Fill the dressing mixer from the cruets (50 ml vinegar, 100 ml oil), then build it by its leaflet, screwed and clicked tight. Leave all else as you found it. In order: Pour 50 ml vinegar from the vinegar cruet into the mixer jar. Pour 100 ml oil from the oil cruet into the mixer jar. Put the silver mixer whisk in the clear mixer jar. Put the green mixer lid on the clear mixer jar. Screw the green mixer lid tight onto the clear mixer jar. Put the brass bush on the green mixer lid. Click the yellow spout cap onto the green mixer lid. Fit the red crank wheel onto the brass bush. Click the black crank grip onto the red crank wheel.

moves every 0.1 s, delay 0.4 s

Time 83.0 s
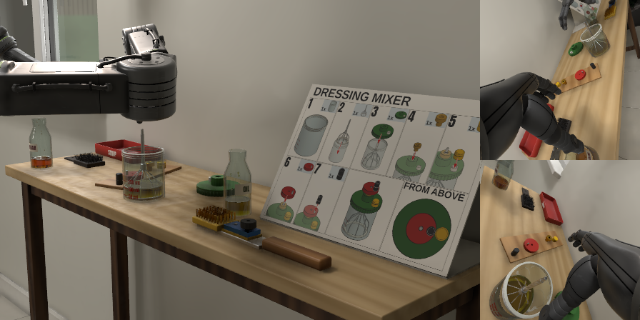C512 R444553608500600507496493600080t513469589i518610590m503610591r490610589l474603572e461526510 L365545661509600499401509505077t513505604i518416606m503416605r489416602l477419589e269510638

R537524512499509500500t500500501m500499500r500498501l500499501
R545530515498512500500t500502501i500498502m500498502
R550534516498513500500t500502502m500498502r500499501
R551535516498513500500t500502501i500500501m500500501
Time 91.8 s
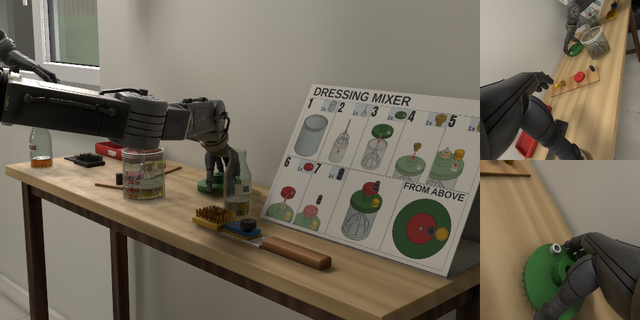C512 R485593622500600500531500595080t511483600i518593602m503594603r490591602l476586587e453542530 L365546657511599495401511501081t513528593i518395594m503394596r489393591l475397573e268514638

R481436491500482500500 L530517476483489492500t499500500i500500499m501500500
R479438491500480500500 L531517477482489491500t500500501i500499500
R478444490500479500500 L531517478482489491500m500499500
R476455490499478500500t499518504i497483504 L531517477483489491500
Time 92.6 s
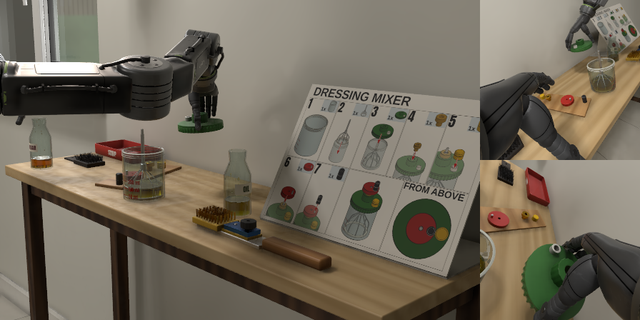C512 R473555617501600501492499600080t511483600i518594602m503594603r490591602l476586587e457527524 L383558637535586463408524468081t513525596i518396595m503396597r489396593l476400575e272541640

R475498490499477500500e501480496 L532518476483488491500e528554481
R476499489500477500500e500481497 L531517476483489491500e531561472
R476501489500477501500t498517503r501491502e499489500 L532518477483489492500
R476501490500477501500e498490501 L537518482483488492500
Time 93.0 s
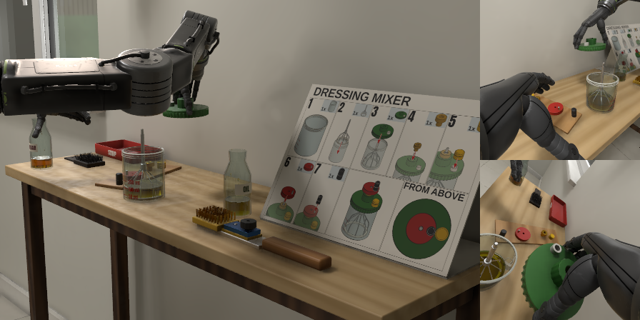C512 R465548614501600501465500594080t512483601i517593602m503594603r490591602l476586587e457525524 L395564629549573453417524451081t513525594i518397596m503396597r489396593l476400575e280556639

R476502490499477500500e498493505 L542519486483488492500
R476502490499477500500e497490504 L547518492484489492500
R476502490500477500500t496516503i499483505m502490501e497488504 L548516497486490493500
R477503490500478501500e497489505 L539513496
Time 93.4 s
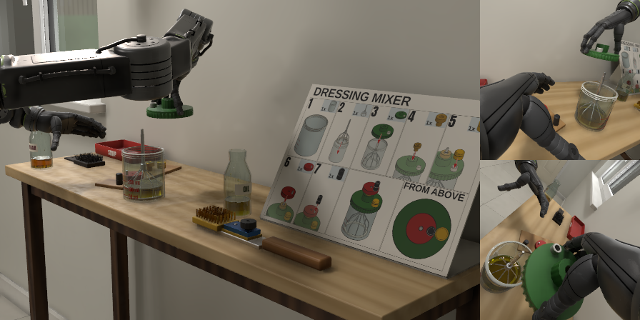C512 R455549611501600501438500578080t513484601i517593602m503594603r490591602l476586587e457518522 L408570621565554446428520433081t513525594i518397596m503396597r489396593l476400575e293579628

R479503491500480501500e497491506 L527510494496496498500
R485507494500486500500e498495505 L514506494
R490511496499492500500e498498504
R495509498t495516503
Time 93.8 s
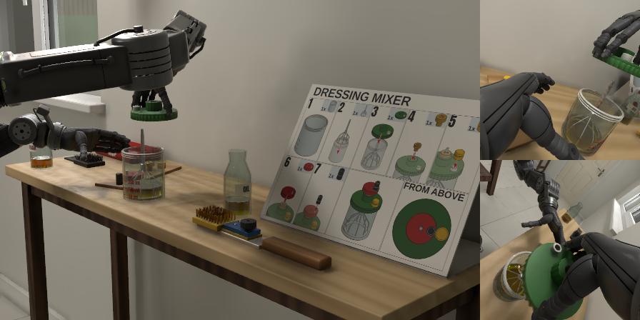C512 R447550607501600501418500558080t514484601i517594602m503594603r490591602l476586587e457514523 L425575619575539446438513423081t513525595i518397596m503396597r489396593l476400575e309592616

hold
hold
hold
hold
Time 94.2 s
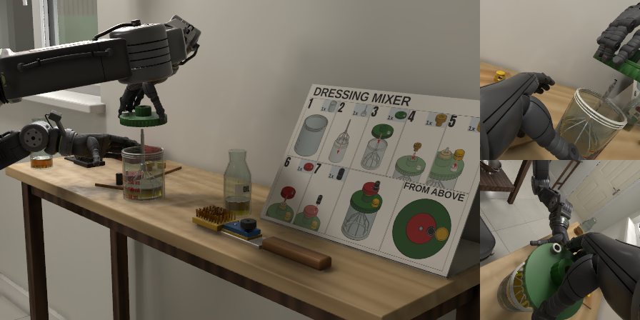C512 R444552606500600501412500547080t514484601i518594602m503594603r490591602l476586587e456513524 L429577618576538447439512422081t513525595i518397596m503396597r489396593l476400575e312593614

hold
Rt495516503r502490503
hold
hold
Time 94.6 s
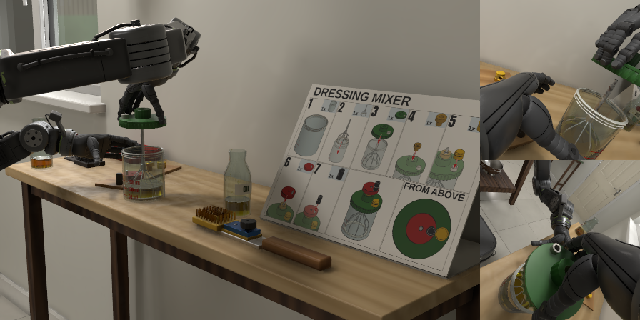C512 R444553606500600500412500547080t513484601i518594602m503594603r490591602l476586587e456513524 L429577618576538447439513422081t513525595i518397596m503396597r489396593l476400575e312593613

hold
L507504494
L514508488499500500500
L521511483
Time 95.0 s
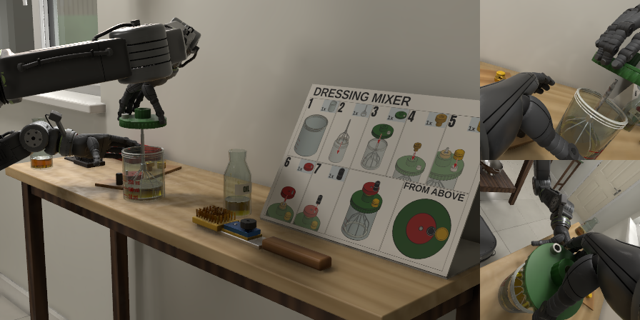C512 R444553606500600500412500547080t513484601i518594602m504594603r490591602l476586587e456513524 L429577618576538447439513422081t513525595i518397596m503396597r489396593l476400575e312593613

L524511481
Rr501489502 L524511481
L522510483
L517509486
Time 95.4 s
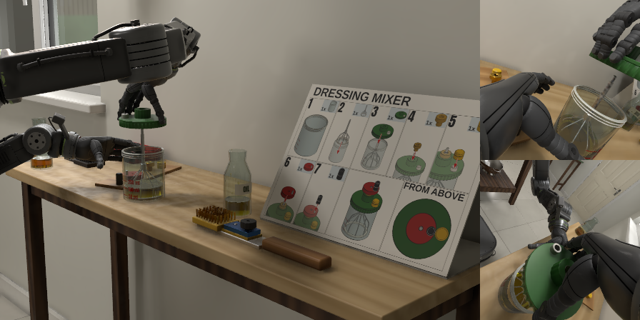C512 R444553606500600500412500547080t513484601i518594602m504594603r490591602l476586587e456513524 L433579615576537447439512422081t513525595i518397596m503396597r489396593l476400575e316595611

L513506489
L507504493
L503501496
hold
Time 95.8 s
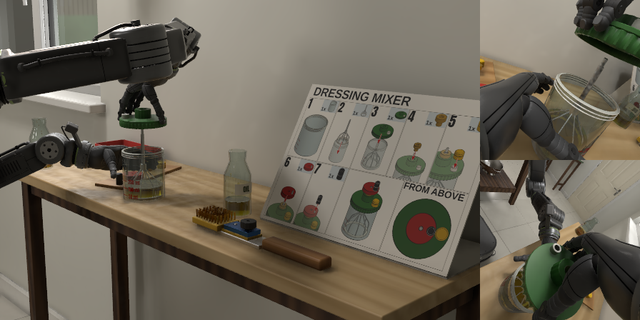C512 R444553606500600500412500547080t513483601i518594602m504594603r490591602l476586587e456513524 L441583609576537447439512422081t513525595i518397596m503396597r489396593l476400575e323597605

Lt500499501i500505503m500503502r500504502l500501501
Lt500497503i500507505m500506504r500506504l500502503
Li500507504
Lt500497502i500507504m500505503r500504503l500503503
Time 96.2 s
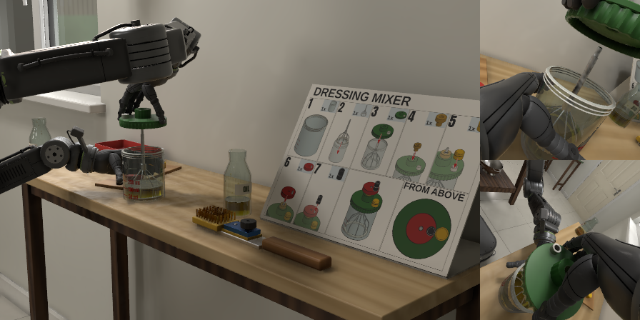C512 R444553606500600500412500547080t513483601i518594602m504594603r490591602l476586587e456513524 L443584607576537447439512422081t513525595i518397596m503396597r489396593l476400575e325597603

Lt500497501i500501500m500505503r500505503l501504504
Lt500497501m500505503r500505503l501504504
Lt500496502m500505503r500505503l500505504
Lt500497502m500505502r500505503
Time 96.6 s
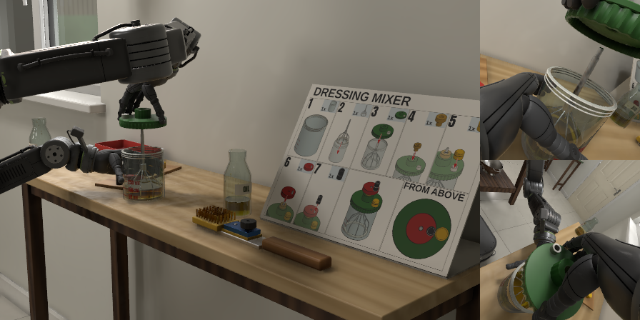C512 R444553606500600500412500547080t513483601i518594602m504594603r490591602l476586587e456513524 L443584608576537447439512422081t513522597i518404600m503402601r489401597l476402578e325597603

Lt500497502m500505502r500505502l500506504
Ri499482505m501489502r501488503 Lt500496502m500505501r500506501l500506504
Lt500496502m500504500r500505500l500505503
Lt500495503m500501500r500505500l500504502
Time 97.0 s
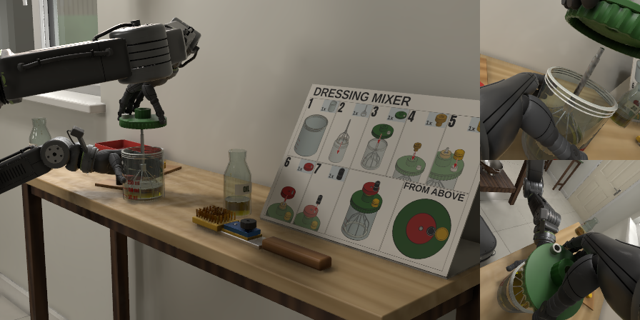C512 R444553606500600500412500547080t513483601i518594602m504594603r490591602l476586587e456513524 L443584607576537447439512422081t513518599i518403600m503408604r490407601l477408583e325597603

Lt500488503i500506502m500504501r500499500l500499499
Lt500473504i499513504m500508501
Lt501462502i499518505m500514501r500501501
L499500500t500466501m500516501r500509502
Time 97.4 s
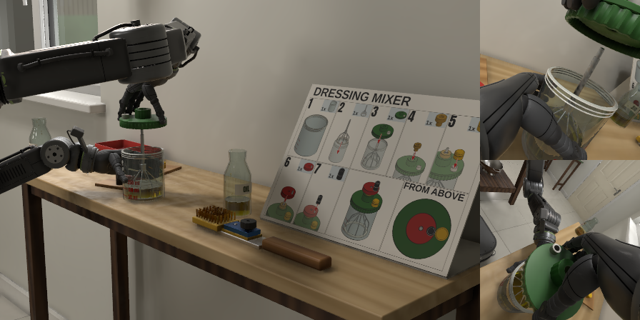C512 R444553606500600500412500547080t513483601i518593602m504593604r490590602l476586587e456513524 L443584607576537447439512422081t513515601i518403600m503412605r490413602l477415587e325597603

L499501500t500463502i500522506m501522500l500502501
Lt500462502l500504502
hold
hold
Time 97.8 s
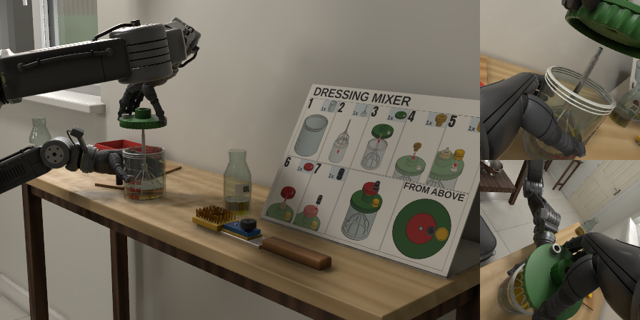C512 R444553606500600500412500547080t513483601i518593602m504593604r490590602l476586587e456513524 L443584607576537447439512422081t513509603i517407601m503410605r489411602l477414586e325597603

hold
hold
hold
Lt498459503i500520505m500520500r501506501
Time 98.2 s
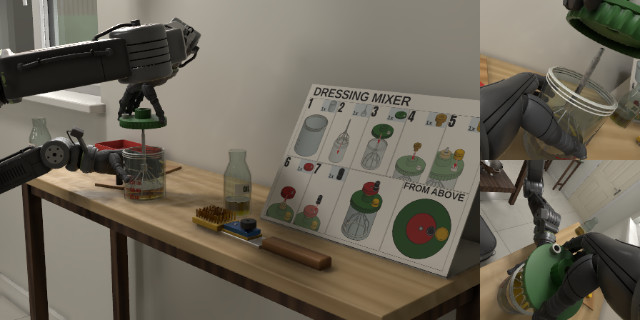C512 R444553606500600500412500547080t513483601i518593603m504593604r490590603l476586587e456513524 L443584608576537447439512421081t514511603i518408602m504411605r489413603l477417588e325597603

hold
hold
L500501499
hold
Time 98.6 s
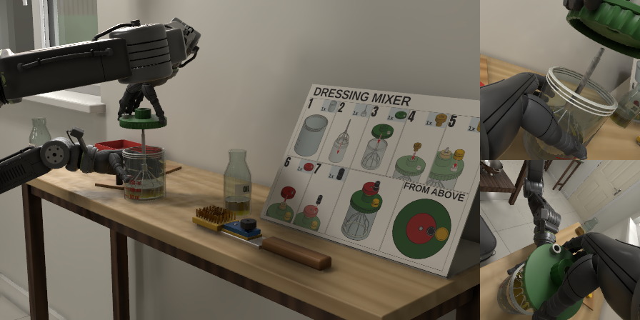C512 R444553606500600500412500547080t513483601i518593603m504593604r490590603l476586587e456513524 L443584608576537447439512422081t514512603i518408602m504411605r489413603l477418588e325597603

hold
hold
hold
hold
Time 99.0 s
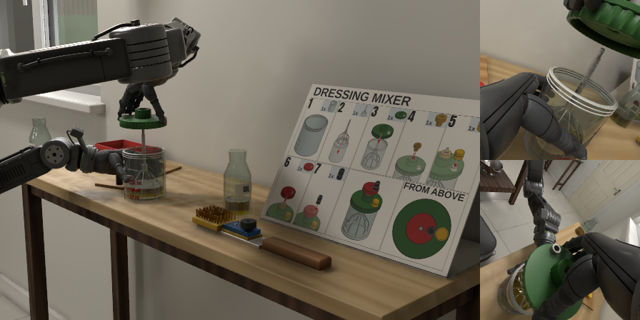C512 R444553606500600500412500547080t513483601i518593603m504593604r490590603l476586587e456513524 L443584608576537447439512421081t514512603i518408602m504411605r490413602l477418588e325597603

Lt497459503i499519505
hold
hold
hold
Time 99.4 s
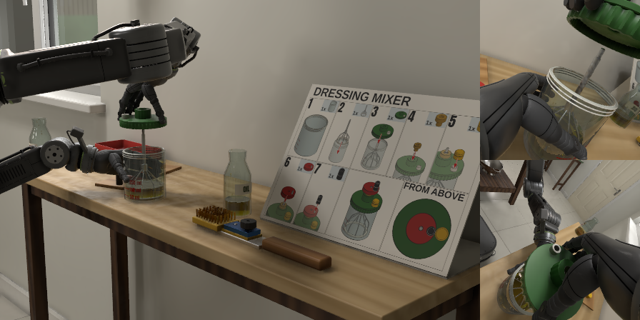C512 R443553606500600500412500547080t513483601i518593603m504593604r490590603l476586587e456513524 L443584608576537447439512421081t514512603i518408602m504412605r490413602l477418588e325597603

hold
hold
hold
hold
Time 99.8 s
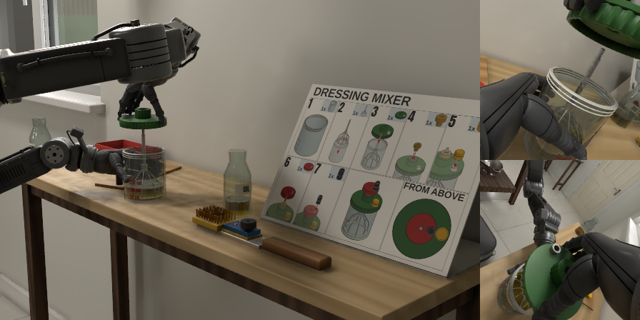C512 R443553606500600500412500547080t513483601i518593603m504593604r490590603l476586587e456513524 L443584608576537447439512421081t513512603i518407602m503412605r490413602l477418588e325597603

hold
hold
R500506499
R500513500 Lt497460503i500519505r500507501
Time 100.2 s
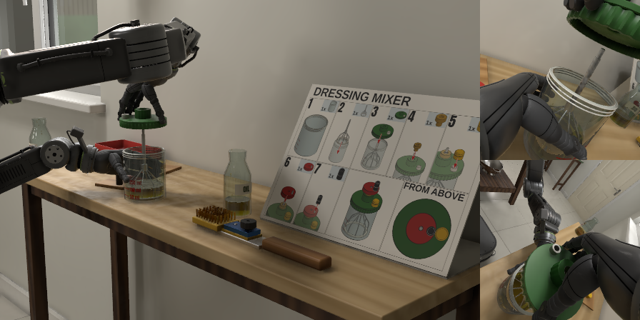C512 R443553606500600500412500547080t513483601i518593603m504593604r490590603l476586587e456513524 L443584608576537447439512421081t513512603i518407602m503412605r490413602l477418588e325597603

R500520500
R499524500
R499526499
R499525499
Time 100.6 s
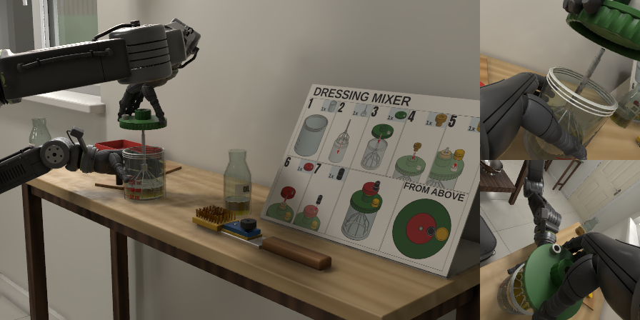C512 R444555606500600500412500547080t513483601i518593603m504593604r490590603l476586587e456514524 L443584608576537447439512421081t513512603i518407602m503412605r490414602l477418588e325597603

R499521499e500507500
R499516499t497517503i498484504r501490502e500505501
R499512499
R499509499
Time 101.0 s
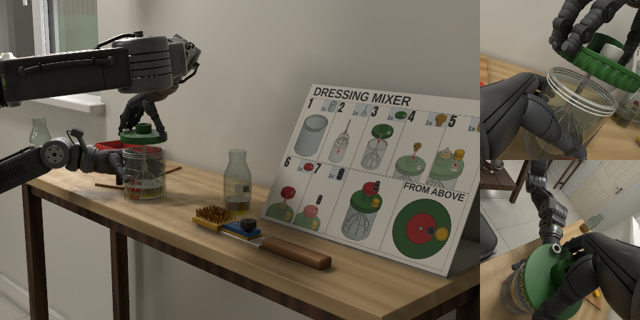C512 R444564606500600500412500547080t513483601i518593603m504593604r490590603l476586587e457519524 L443584608576537447439512421081t513512603i518408602m503412605r490414602l477418588e325597603

R499506499 Lt496461503i500518505m500520500
hold
hold
hold
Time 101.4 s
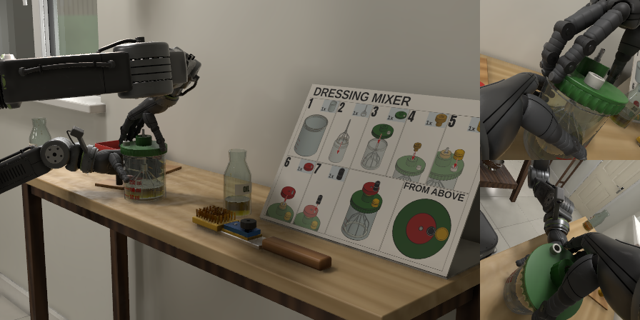C512 R444569606500600500412500547080t513483601i518593602m503593604r490590603l476586587e457520524 L443584608576537447439512421081t513512603i518408602m503412605r490414602l477418588e325597603

hold
Rt495517503
R499502500501504501500t494520504i499481505m501488502r502489502
R499502500501513501500t494522504i499480505m501487502
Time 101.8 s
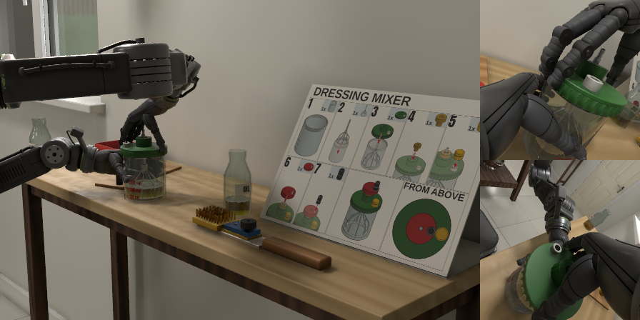C512 R444569606501600500412501547080t514483601i518593602m503593604r490590602l476586587e457521524 L443584608576537447439512421081t513512603i518407602m503412605r490414602l477418588e325597603

R499502500501525501500
R499502501500539500500t496522504m501488501e506488475
R499502501500548501500e504478473
R499502501501553501500
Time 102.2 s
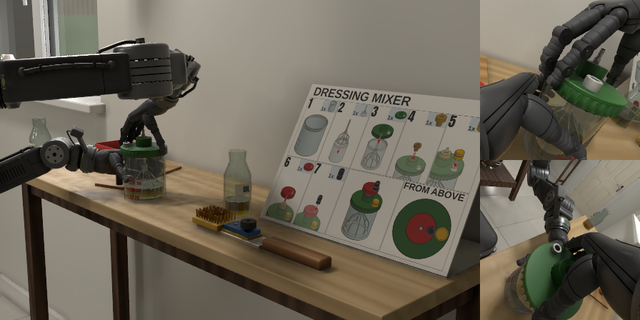C512 R443569606500600500414500551080t512482600i518592603m504593604r491590602l476586587e457520523 L443584608576537447439512421081t513512603i518407602m503412605r490414602l477418588e325597603

R499502501502554501500e494457488
R499502501502554501500
R498502501501553502500t498522504r500488503e488462506
R499503501501553502500 Lt496462503i500517505m500521500r501508501
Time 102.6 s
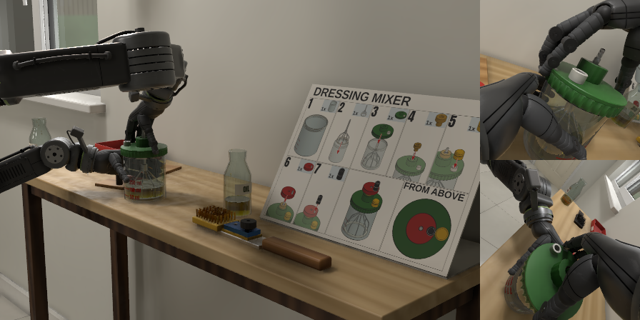C512 R443569606501600499451501587080t512482600i519592603m504593604r491590602l476586587e459513515 L443584608576537447439512421081t513512603i518407602m503412605r490414602l477418588e325596604

R500503501501554501500
R501502501502555499500
R501502502501556499500t500521504i497480504m500487502r501486503
R501503502501556499500e485496538
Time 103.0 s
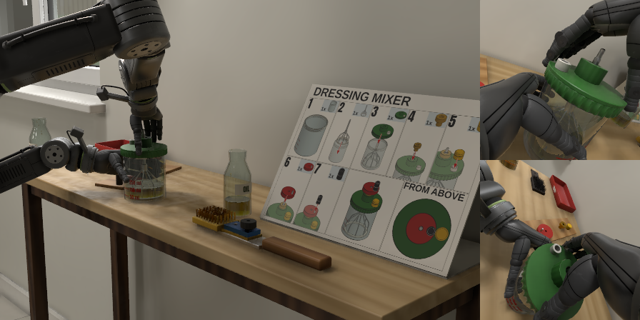C512 R443569607500600499514501599080t511483601i519593602m504593603r490591602l476586587e455499515 L443584608576537446439512422081t513512603i518407602m503412605r490414602l477418588e325597604

R501503501501555499500e479492543
R502503500501555499500e473489545
R501503500500553499500e468487545
R501502500500546499500e470490539
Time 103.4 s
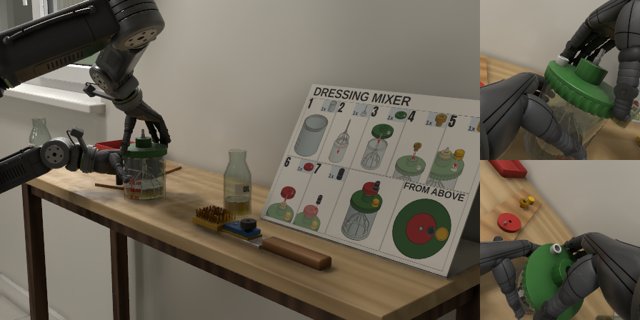C512 R444569608499600499566501575080t512483601i518593602m503593603r490591602l476586587e452497522 L443584608576537447439512422081t513513602i518407602m503412606r490414602l477418588e325597604

R500502500500535499500t499514504i499488504m501491502r501492502e474492531
R500502499500521499500t500503501i500497501m500498500r500498501
Rt500499500i500501500m500501500r500501500
Rt500499499i500501499m500501499r500501499l500501499
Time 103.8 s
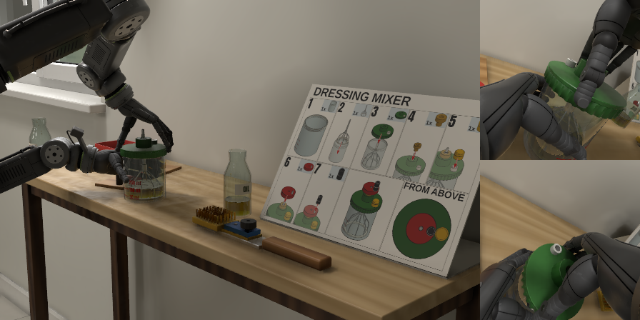C512 R445570608499600500598501520080t512483601i517592602m503593603r490590602l476586587e444493536 L443584608576537446439512422081t513513602i518407602m503412606r490414602l477418588e325597604

Rt500499499i500501499m500502499r500501499l500502499
R499501500t501498499i500501499m500502498r500502498l500503498 Lt496462504i499515504
Rt501495497i500506496m500506496r500507495l500507495
Rt505495495i500508494m500506495r500508494l500510492
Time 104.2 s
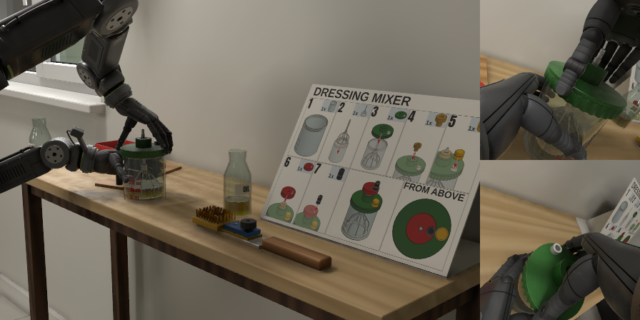C512 R445570608499600501600501496080t512480599i518595601m503595603r489593602l476586587e438491543 L443584608576537446439512422081t513513602i518408602m503412606r490414602l477418588e325597604

Rt501498497i500505496m501504497r500507495
Rt499501499i500501499
R500498498500498499500t498502501
R499494496500491499500t499501501
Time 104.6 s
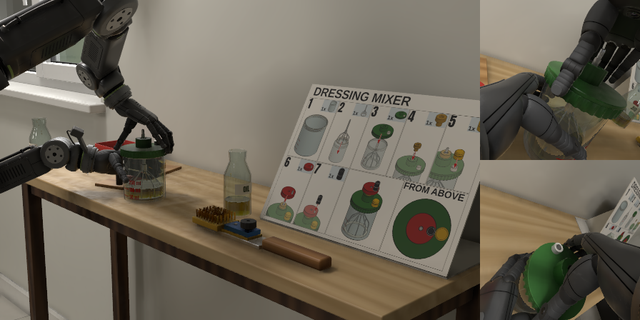C512 R445570608500600500600500496080t513477597i518599599m503599600r489597598l477590584e437491543 L443584608576537446439512422081t513513602i518408602m503413606r490414602l477418588e325597603

R499491495500479500500
R498492495500462500500e515490469
R499496497500447500500e525499459 Lt497463504i500513504r500508502
R499498498500438500500e532510451
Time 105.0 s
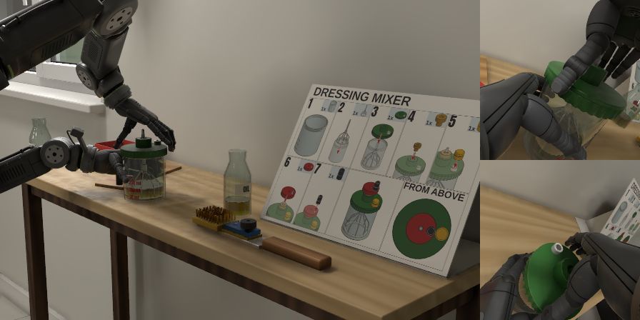C512 R445570608501600500600499499080t513477596i518601596m504602598r489602595l476597578e438490542 L443584608576537446439512422081t513513602i518408602m503413606r490415602l477418588e325597603

R499499498500434500500
R499500498501433500500 Lr500507501
R499500499501435500500e524525460
R500499499501439500500
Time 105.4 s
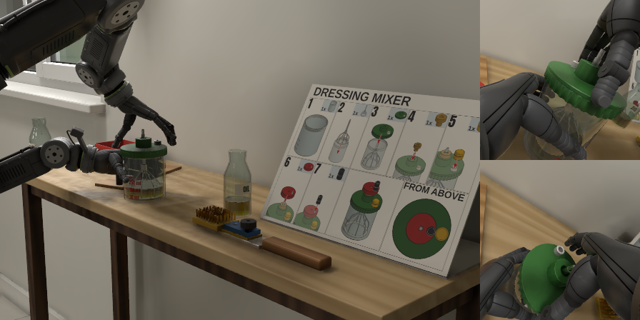C512 R444568607500600500585500552080t513477596i518601596m504602598r489602595l476598578e445489530 L443584608576537447439512422081t513513602i518408602m503413606r490415603l477418588e325597604

R502498500502443500500
R502498501502444500500
R502499501502443501500
R501500501501440501500e508548512
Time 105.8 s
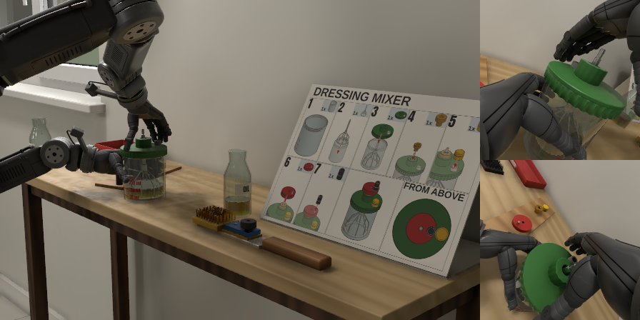C512 R444568606500600498523502597080t513477596i518601596m504602598r489602595l476598578e454497516 L443584608576537447439512422081t513513602i518408602m503412606r490414603l477418588e325597604

R500500500501437501500
R497502499501442502500
R496506497501455502500
R496508497500472501500
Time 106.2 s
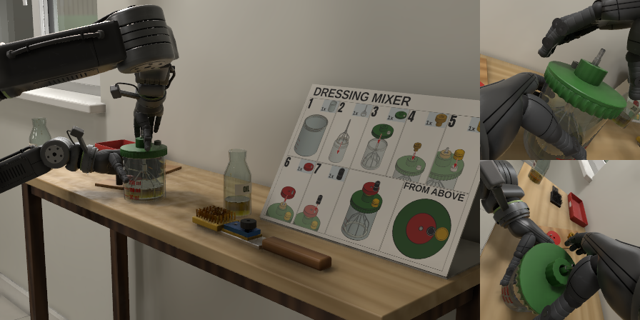C512 R445568607502600499464502593080t513477596i518601596m504602598r489602595l476598578e458507513 L443584608576537447439512422081t513513602i518408602m503412606r489414603l477418588e325597603

R497505498500486501500
hold
R499500499
Rt500505503i500496503m500495503r500496503l500495504
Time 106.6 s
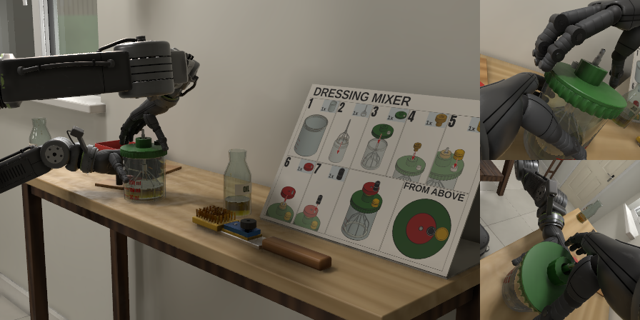C512 R444569606500600501415500553080t513477596i518601596m504602598r489602595l476598578e458520522 L443584608576537447439512422081t513513602i518408602m503412606r490415603l477418588e325597603

hold
Rt500505503i500496503m500495503r500495503l500495504
Rt500502501i500495503m500496503r500495503l500494504 Li500513504m500521500
Rt500498498i500495503m500496503r500495503l500494504
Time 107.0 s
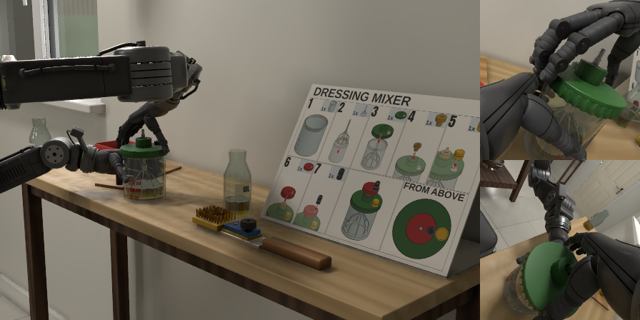C512 R444570606500600501412499547080t513477596i518601597m504602598r489602595l476597578e457522524 L443584608576537447439512422081t513513602i518408602m503412606r489414603l477418588e325597603

Rm500496503r500496503
Ri500499500m500494503r500495503l500496502
Rt500505503i500495502m500498500r500495502l500502499
Rt500517506i499489503m500495500
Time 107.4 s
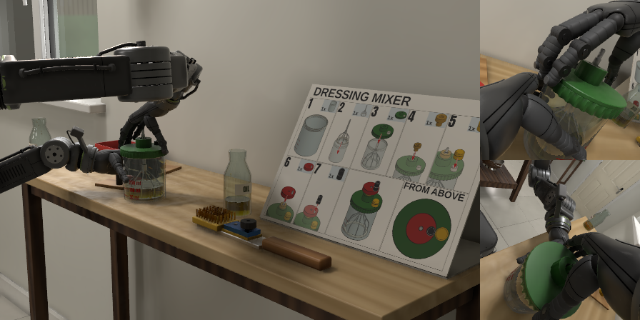C512 R444570606500600501412499547080t513481599i518596601m504595603r489595599l477587586e457522524 L443584608576537447439512422081t513513602i518408602m503412606r489414603l477418588e325597603

Rt501528508i499483505m500492501
R500501499500506499500t501529506i499481505m500489501r500495501e501495497
R499501500500517500500t500528505i499479505m500487502r501494502l500499500
R498501500500533500500t499529505
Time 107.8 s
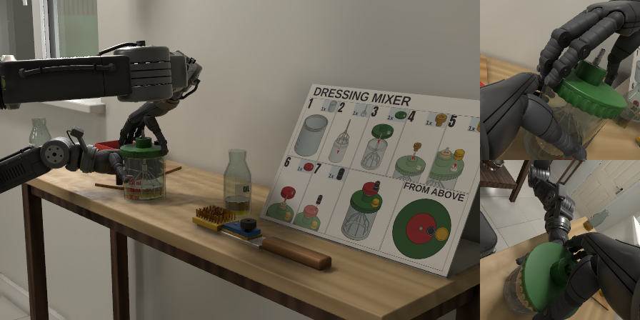C512 R444570606500600501412499547080t513482599i518594601m504593603r489590602l477586587e457522524 L443584608576537447439512422081t513513602i518407602m503412606r489414603l477418588e325597603

R498501500500547500500r501493502e505479471
R498502501501556501500t498528504 Lt497464504i500512504
R498502501501558501500
R497502501502557502500
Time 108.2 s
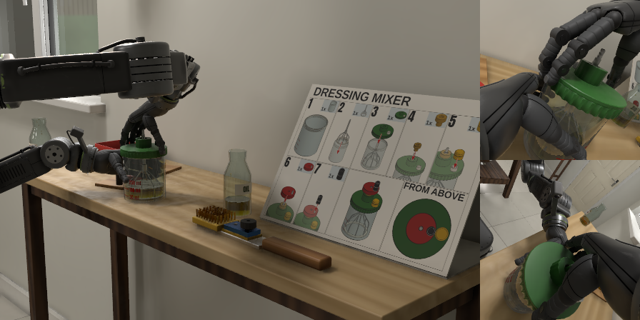C512 R444570606501600500418500557080t514484601i519594602m503593603r489590602l477586587e457520523 L443584608576537447439512422081t513513602i518407602m503412606r489414603l477418588e325597604

R497502501501554502500e486453506
R497502501501553502500e486465513
R498503502501555501500t498527504m501486502
R499503502501559500500
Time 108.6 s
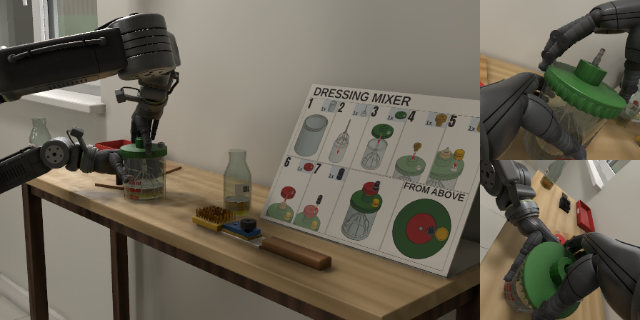C512 R444570606502600499470501595080t514484601i519594602m503593603r489590602l477586586e458510514 L443584608576537447439512422081t513513602i518407602m503412606r489414603l477418588e325597604

R500503502502562499500
R500503502502563499500t500525504i498479505m501485502r502492502e482495542
R501503502501563499500e475492549
R501503501500562499500
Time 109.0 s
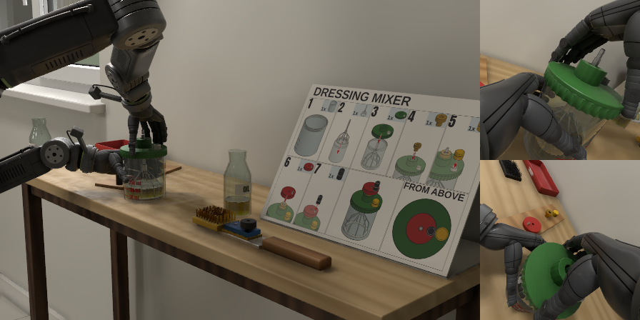C512 R444570607499600498534502594080t511484601i519594601m503594603r489591602l477586586e454497517 L443584608576537447439512422081t513513602i518407602m503412606r489414603l477418588e325597604

R500503501500555498500e470494546
R500503501500544498500t501524504i497479505e469492539
R500502500500528498500
R499502500500514499500
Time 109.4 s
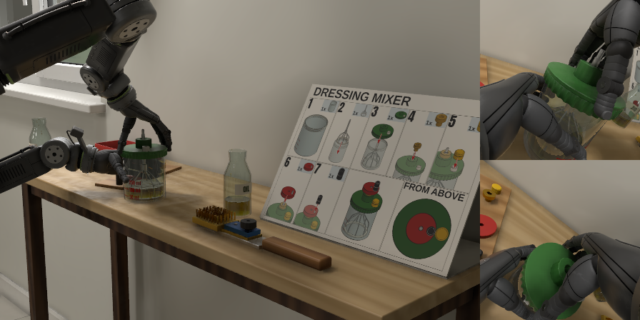C512 R444570607498600500589501545080t511484601i519594602m504594603r489591602l477586586e448494529 L443584608576537447439512422081t513513602i518407602m503412606r489414603l477418588e325597604

hold
Rt502523504m501484502r502491502
hold
hold
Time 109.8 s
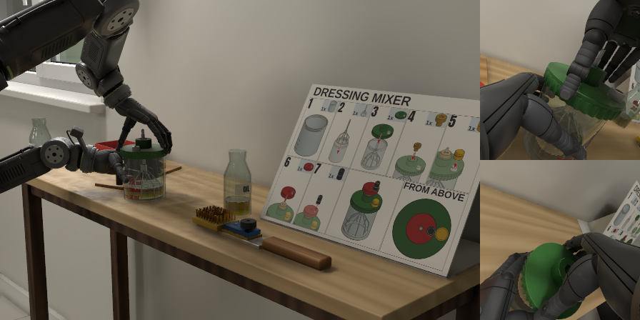C512 R444570608499600501600501498080t511484601i518594602m503594603r489591602l477586586e439491542 L443584608576537447439512422081t513513602i518407602m503412606r489414603l477418588e325597604

hold
hold
Rt500511503i499489504m500492502r501496501
Rt499500500i500500501m500500501r500500501
